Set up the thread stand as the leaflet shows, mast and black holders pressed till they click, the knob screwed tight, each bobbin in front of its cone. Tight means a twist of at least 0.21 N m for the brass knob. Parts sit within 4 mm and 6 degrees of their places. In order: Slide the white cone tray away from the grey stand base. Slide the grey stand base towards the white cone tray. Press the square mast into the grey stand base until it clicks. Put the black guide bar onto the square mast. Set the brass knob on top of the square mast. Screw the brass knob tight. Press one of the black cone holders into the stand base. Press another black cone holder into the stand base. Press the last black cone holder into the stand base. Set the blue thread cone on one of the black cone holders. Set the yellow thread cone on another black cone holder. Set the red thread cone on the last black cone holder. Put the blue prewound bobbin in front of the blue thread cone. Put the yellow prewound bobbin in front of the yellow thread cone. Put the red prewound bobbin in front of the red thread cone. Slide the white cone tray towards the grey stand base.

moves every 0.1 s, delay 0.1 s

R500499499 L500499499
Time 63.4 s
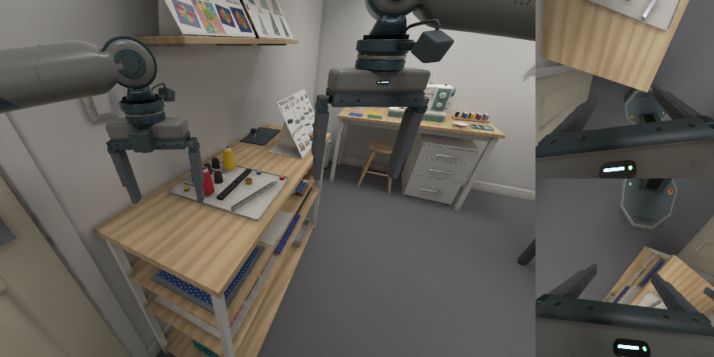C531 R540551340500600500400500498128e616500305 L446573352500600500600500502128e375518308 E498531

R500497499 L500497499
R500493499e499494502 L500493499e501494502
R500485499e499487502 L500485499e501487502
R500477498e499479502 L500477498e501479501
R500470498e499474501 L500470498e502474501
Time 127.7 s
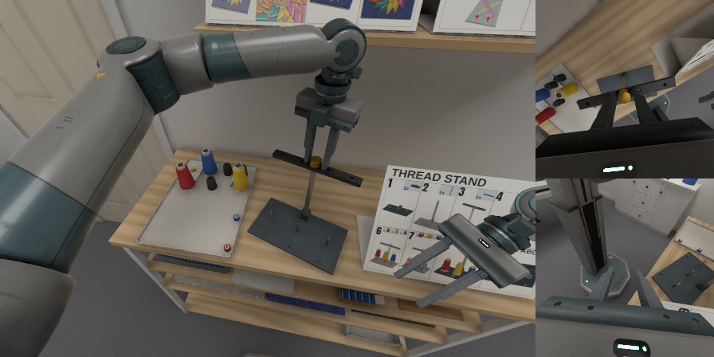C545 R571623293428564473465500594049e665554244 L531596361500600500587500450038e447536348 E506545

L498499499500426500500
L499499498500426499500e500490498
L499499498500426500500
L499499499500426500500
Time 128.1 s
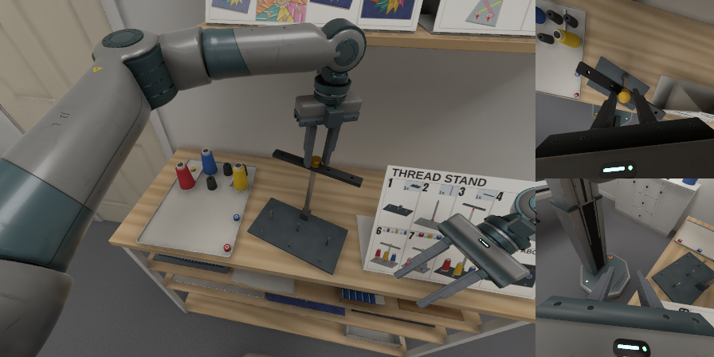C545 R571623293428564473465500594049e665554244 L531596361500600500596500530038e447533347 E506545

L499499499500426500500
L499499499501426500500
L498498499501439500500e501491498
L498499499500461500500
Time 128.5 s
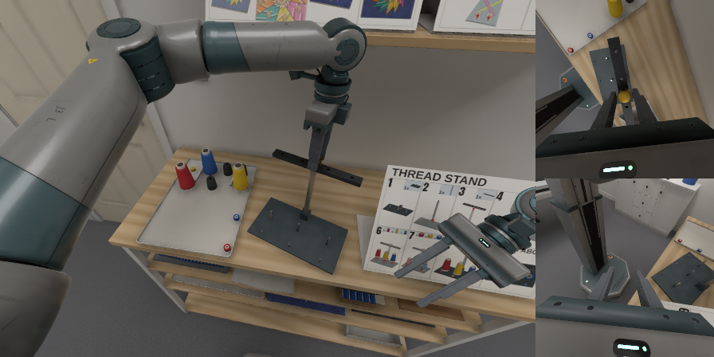C545 R571623293428564473465500594049e665554244 L531596361499600500543500590038e447530347 E506545

L499499498500481499500
L499499499
L499499499500498500485
L498499499500500500500
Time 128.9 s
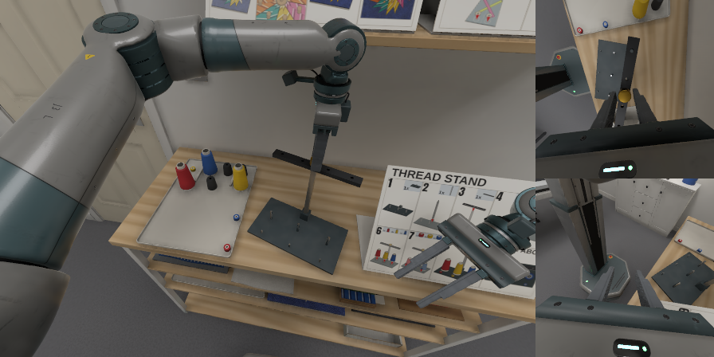C545 R571623293428564473465500594049e665554244 L531596361500600500520500598038e447528346 E506545

hold
hold
L499499499
L499499499500500500490
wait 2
L499499499500522500500
L499499499500543500500
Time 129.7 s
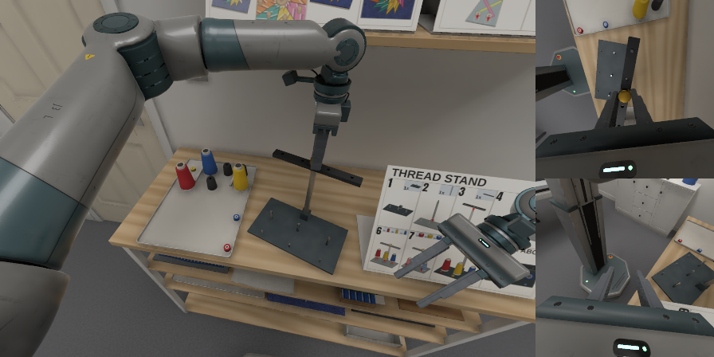C545 R571623293428564473465500594049e665554244 L531596361500600500521500598029e447528346 E506545

L499499499500560500500e502509502
L499499499500566500500
L499499499500569500500
L499499499500569500500
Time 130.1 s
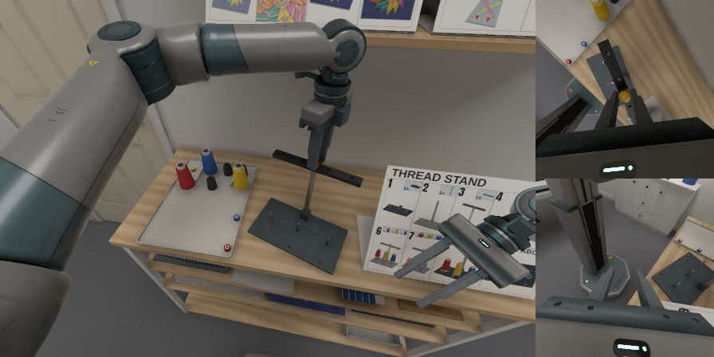C545 R572623293428564473465500594049e665554244 L531596361500600500574500567029e447531347 E506545

L499499499500570500500e502508501
L499499500500569500500
L499499500500570500500
L499499500500569500500
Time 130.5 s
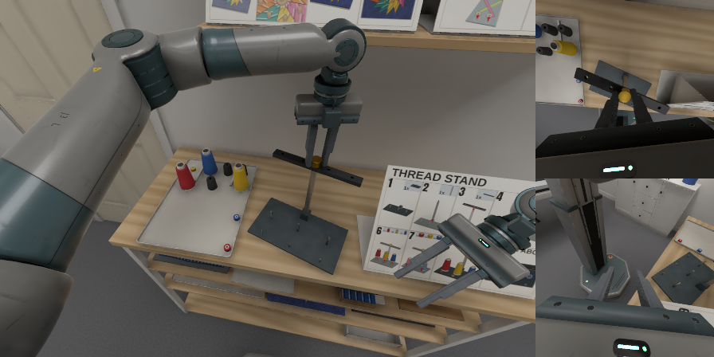C545 R572623293428564473465500594049e666554244 L531596361500600500600500496029e447533347 E506545

L499499500500570500500
L500499499500569500500e503507501
L500499499500570500500
L500499499500570500500
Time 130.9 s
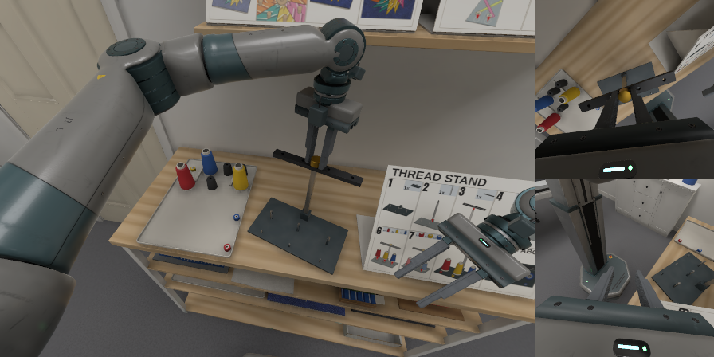C545 R572623293428564473465500594049e666554244 L531596361500600500575500434029e447537348 E506545

L500499499500570500500
L500499499500569500500e504507501
L500499499500569500500
L500499499500570500500
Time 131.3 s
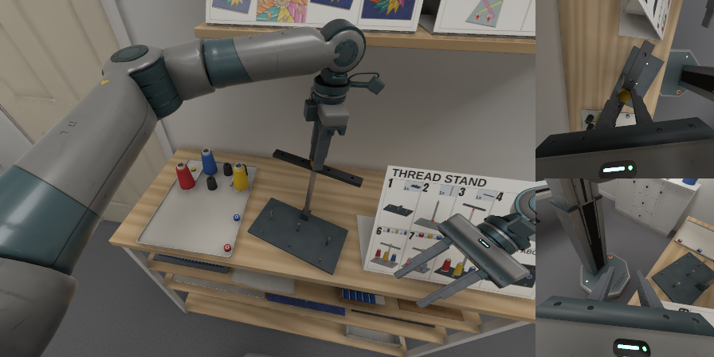C545 R572623293428564473465500594049e666554244 L531596361500600500498500400029e447539348 E506545

L500499499500570499500e502504500
L500499499500570500500
L500499498500569500500
L500499498500569500500
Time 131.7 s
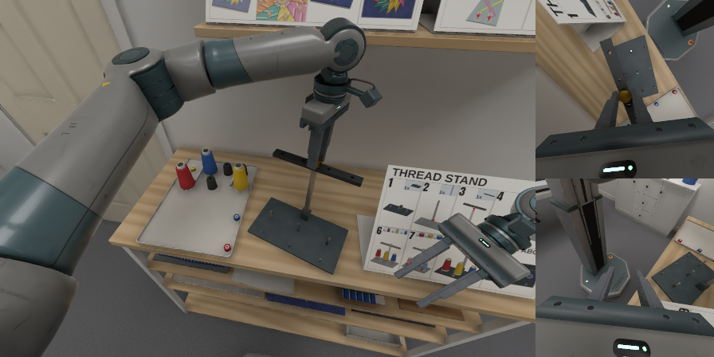C545 R572622293428564473465500594049e666554244 L531595361500600500429500430029e448540348 E506545

L500499498499570500500e504506501
L500499498499570500500
L500499498499570500500
L499499498500570500500e503503500
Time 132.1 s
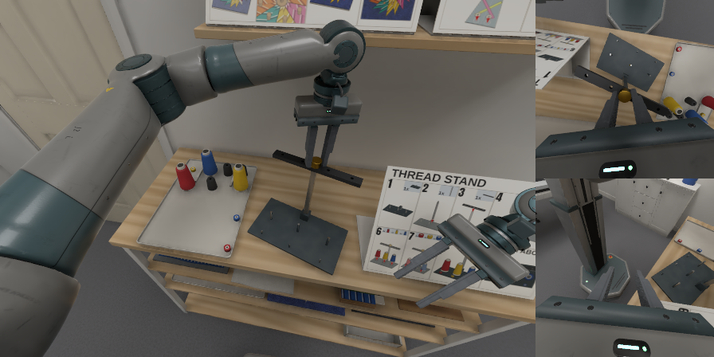C545 R572623292428564473465500594049e666554244 L531597361500600500400500500029e448543348 E506545

L499499498500570500500
L499499498500569500500
L499499498500569500500
L499499498500566500500e502502500
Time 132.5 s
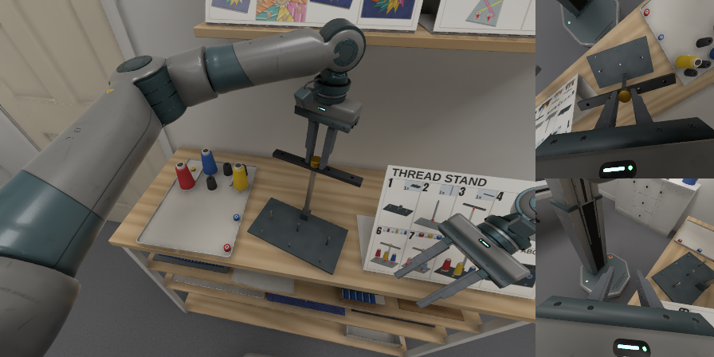C545 R572623292428564473465500594049e665554243 L531596361500600500428500569029e448543349 E506545

L499499499500548500500
L499499499500528500500
hold
hold
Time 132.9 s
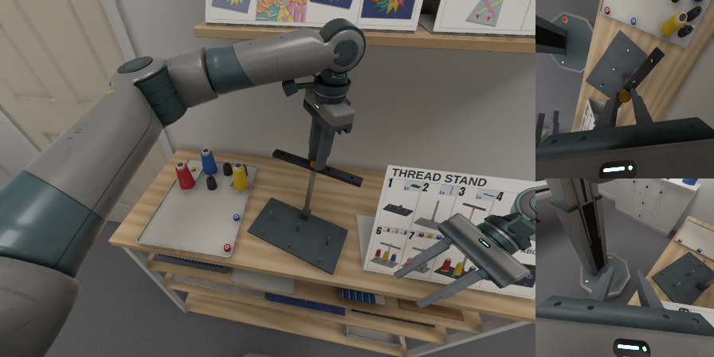C545 R572623292428564473465500594049e665554244 L531596361500600500471500596029e448543349 E506545

hold
hold
L499499499500500500510
L499499499500500500509
hold
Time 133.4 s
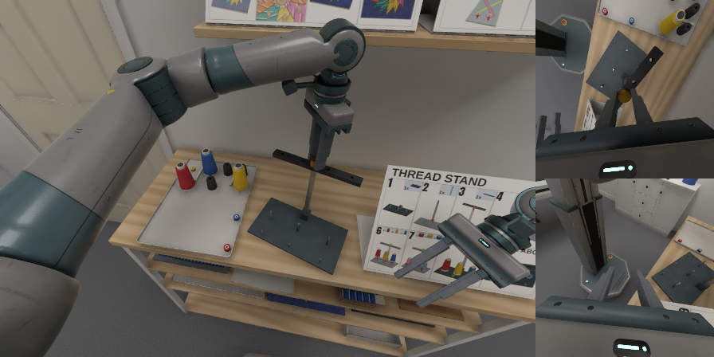C545 R572623293428564473465500594049e665554244 L531596361500600500473500596039e448544349 E506545

hold
L498499499500487500500
L498499499500466500500
L498499499500445500500
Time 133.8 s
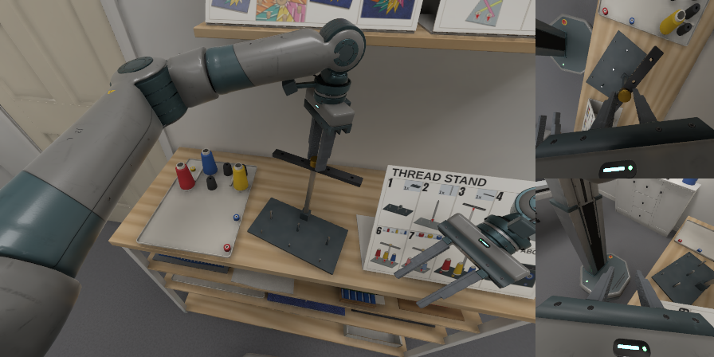C545 R571623293428564473465500594049e665554244 L531596361500600500470500596038e448544349 E506545

L499499498500433500500
L499499498500428500500e503497500
L499499498500427500500
L499499499500426500500
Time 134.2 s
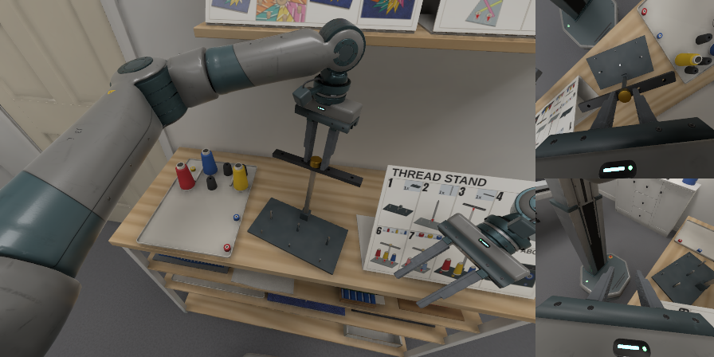C545 R571623292428564473465500594049e665554244 L531596361500600500418500558038e448544349 E506545

L498499499500426500500e500494499
L498499499500426500500
L499499499500426500500
L499498499500426500500
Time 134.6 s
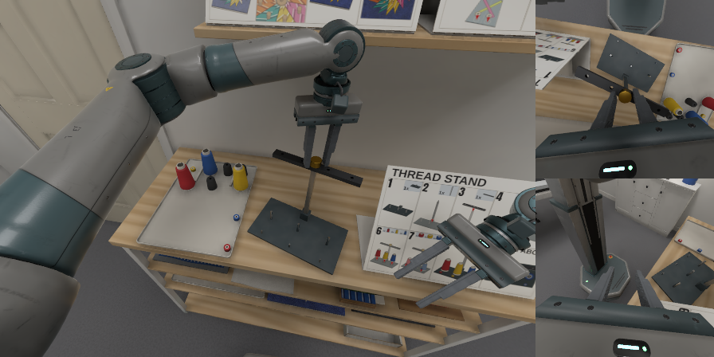C545 R571623292428564473465500594049e665554244 L531596361500600500402500479038e447542348 E506545

L499499499500426500500
L498499499500426501500e501493499
L499499499500426500500
L499499499500426500500
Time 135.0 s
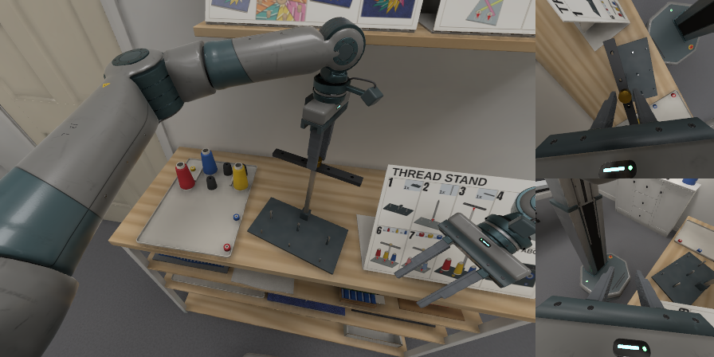C545 R571622293428564473465500594049e665554243 L531595361500600500440500420038e447540348 E506545

L499499499500426500500
L499499499500426500500
L498499499500426500500e501492499
L499499499500426500500
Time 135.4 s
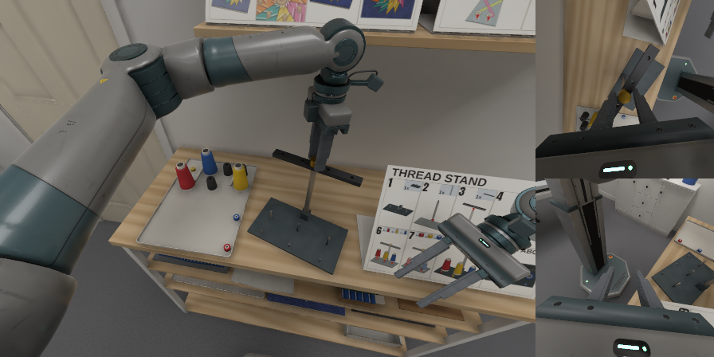C545 R571623293428564473465500594049e665554244 L531596361500600500528500404038e447538348 E506545

L498499499500426500500
L499499499500426500500
L499499499500426500500e503494499
L499499499500426500500
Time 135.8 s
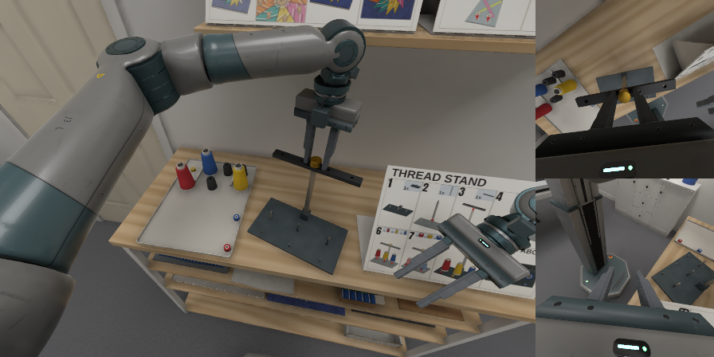C545 R571623293428564473465500594049e665554244 L531596361500600500584500446038e447536348 E506545

L499499499500426500500e501490498
L499499499500426500500
L498499499500426500500
L499498499500426500500
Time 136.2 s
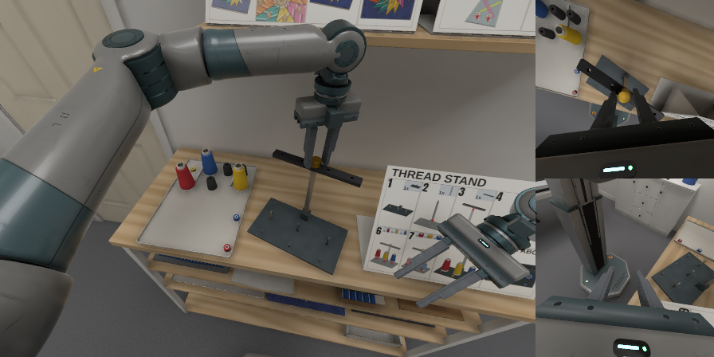C545 R571623293428564473465500594049e665554244 L531596361500600500594500535038e447533347 E506545

L499499498500426499500e501490498
L499499499501439500500
L498499499501460500500
hold
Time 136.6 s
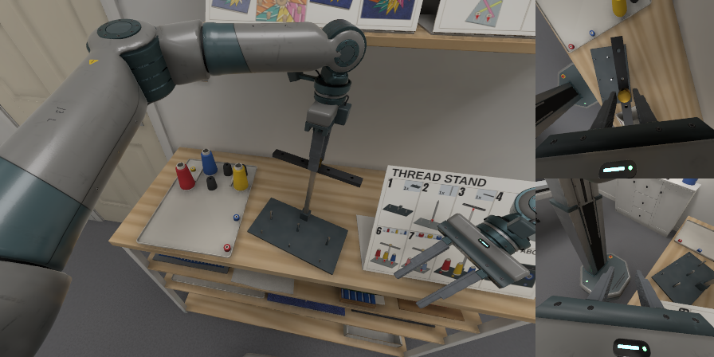C545 R571623292428564473465500594049e665554244 L531596361500600500547500588038e447530347 E506545

hold
L499499499500499499485
hold
hold
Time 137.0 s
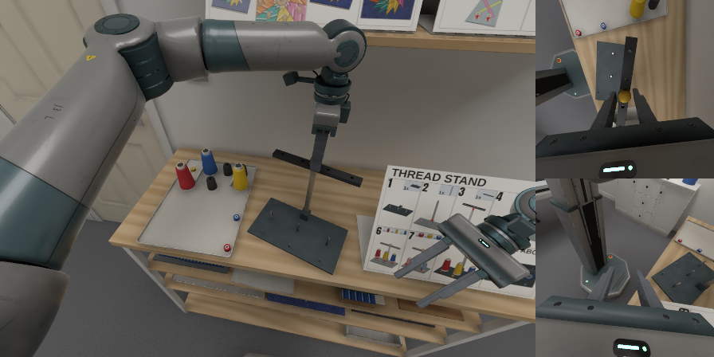C545 R571623293428564473465500594049e665554244 L531596361500600500524500597030e447529346 E506545

L499499499500500500500
L499499499500512500500
L499499499500534500490
L499499499500555500500
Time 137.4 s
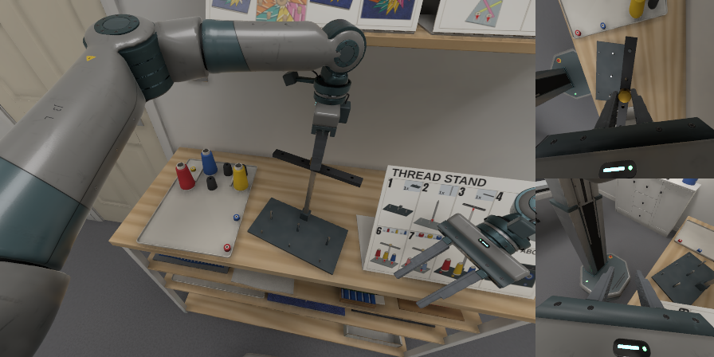C545 R572623293428564473465500594049e665554244 L531596361500600500527500596029e447529346 E506545

L499499499500567500500
L499499499500572500500e502510502
L499499499500573500500
L499499499500574500500
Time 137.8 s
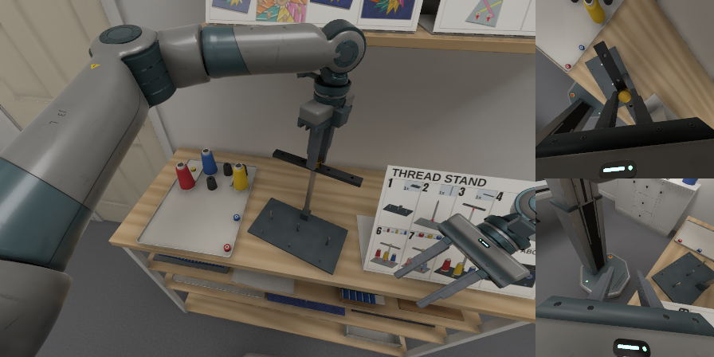C545 R572623293428564473465500594049e665554244 L531596361500600500580500560029e447532347 E506545

L499499499500574500500
L499499499500574500500e502508501
L499499499500574500500
L499499499500574500500
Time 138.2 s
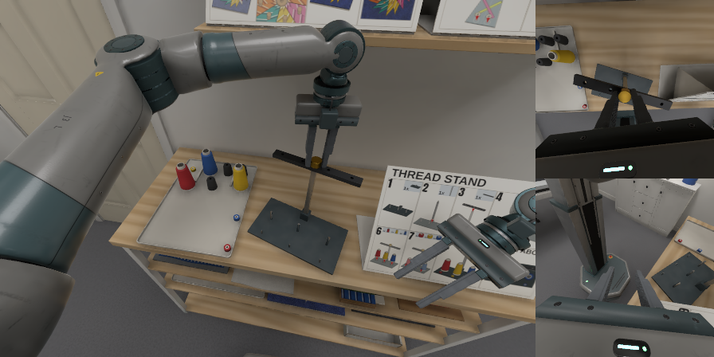C545 R572623293428564473465500594049e666554244 L531596361500600500600500493029e447536348 E506545

L500499499500574500500
L500499499500574500500e505507501
L500499499500574500500
L500499499500574500500
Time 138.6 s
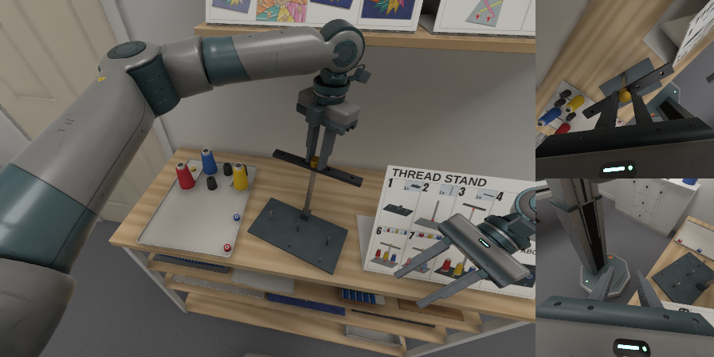C545 R572623293428564473465500594049e666554244 L531596361500600500554500416029e447538348 E506545

L500499499500574500500
L500499499500574500500e502505500
L500499499500574500500
L500499499500574500500
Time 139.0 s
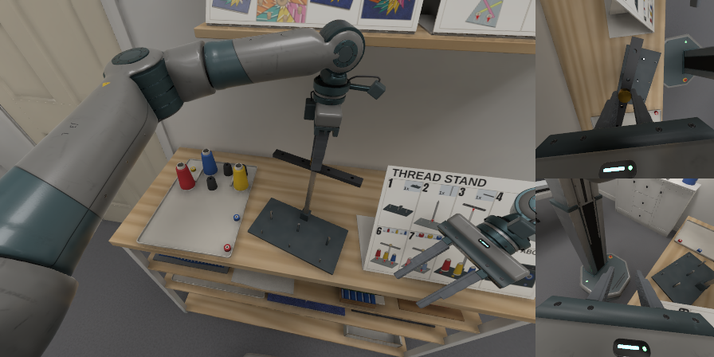C545 R572623293428564473465500594049e666554244 L531596361500600500485500401029e447540348 E506545

L500499499500574500500
L500499498500574500500e502505500
L500499498500574500500
L500499498500574500500
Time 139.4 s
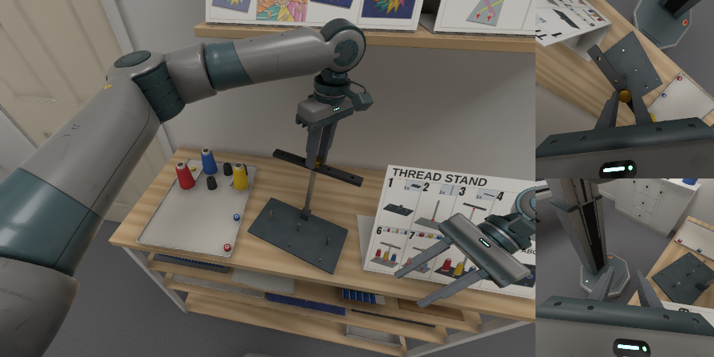C545 R572623293428564473465500594049e666554243 L531596361500600500418500443029e448541348 E506545

L500499498500574500500
L499499498500574500500e504504501
L499499498500574500500
L499499498500574500500
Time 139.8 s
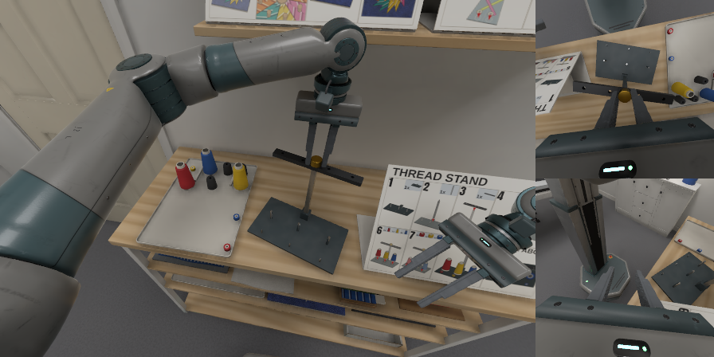C545 R572622292428564473465500594049e666554243 L531596361500600500405500531029e448543348 E506545

L499499498500574500500
L499499499500562500500
L499499499500540500500
hold
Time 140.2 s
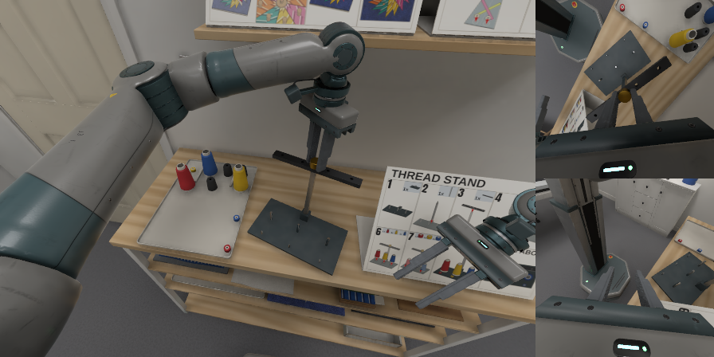C545 R572624292428564473465500594049e665554244 L531597361500600500456500590029e448545349 E506545

hold
hold
hold
L499499499500500500510
